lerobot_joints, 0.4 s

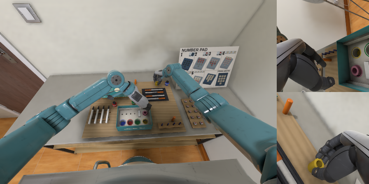R joints 55 13 -35 49 37 -52 -5, 662 -186 843, 0 0 -100, 94 34 0, 18, tips 15 28 124, 24 62 125, 6 61 125. L joints 53 17 -59 97 82 -72 -85, 401 -59 939, 30 -37 -88, 75 67 -2, 17, tips 15 -25 125, 15 -70 125, 6 -43 74. Torso joints 342. Base. Camera 132 -5 1392, 62 -4 -78, -6 -100 0
{"right_j1.pos": 55.0, "right_j2.pos": 13.4, "right_j3.pos": -34.9, "right_j4.pos": 48.9, "right_j5.pos": 37.0, "right_j6.pos": -52.3, "right_j7.pos": -5.1, "right_grip.pos": 19, "right_thumb_x.pos": 15.3, "right_thumb_y.pos": 28.2, "right_thumb_z.pos": 124.2, "right_index_x.pos": 24.2, "right_index_y.pos": 61.8, "right_index_z.pos": 125.2, "right_middle_x.pos": 5.9, "right_middle_y.pos": 60.7, "right_middle_z.pos": 125.2, "left_j1.pos": 53.4, "left_j2.pos": 16.6, "left_j3.pos": -59.2, "left_j4.pos": 96.7, "left_j5.pos": 81.9, "left_j6.pos": -72.5, "left_j7.pos": -85.2, "left_grip.pos": 18, "left_thumb_x.pos": 15.4, "left_thumb_y.pos": -24.6, "left_thumb_z.pos": 124.6, "left_index_x.pos": 15.5, "left_index_y.pos": -69.7, "left_index_z.pos": 125.4, "left_middle_x.pos": 6.2, "left_middle_y.pos": -43.2, "left_middle_z.pos": 74.2, "t1.pos": 342.1, "forward.pos": 0.0, "left.pos": 0.0, "turn_left.pos": 0.0}

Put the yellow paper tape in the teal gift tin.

{"right_j1.pos": 54.8, "right_j2.pos": 14.0, "right_j3.pos": -34.8, "right_j4.pos": 51.3, "right_j5.pos": 36.6, "right_j6.pos": -54.0, "right_j7.pos": -4.0, "right_grip.pos": 4, "right_thumb_x.pos": 16.2, "right_thumb_y.pos": 39.9, "right_thumb_z.pos": 121.3, "right_index_x.pos": 23.2, "right_index_y.pos": 55.8, "right_index_z.pos": 123.2, "right_middle_x.pos": 5.9, "right_middle_y.pos": 54.7, "right_middle_z.pos": 123.2, "left_j1.pos": 53.6, "left_j2.pos": 17.4, "left_j3.pos": -58.8, "left_j4.pos": 97.8, "left_j5.pos": 81.6, "left_j6.pos": -72.7, "left_j7.pos": -83.0, "left_grip.pos": 18, "left_thumb_x.pos": 14.9, "left_thumb_y.pos": -24.9, "left_thumb_z.pos": 123.8, "left_index_x.pos": 15.4, "left_index_y.pos": -69.5, "left_index_z.pos": 125.4, "left_middle_x.pos": 6.2, "left_middle_y.pos": -43.4, "left_middle_z.pos": 73.8, "t1.pos": 342.2, "forward.pos": 0.0, "left.pos": 0.0, "turn_left.pos": 0.0}
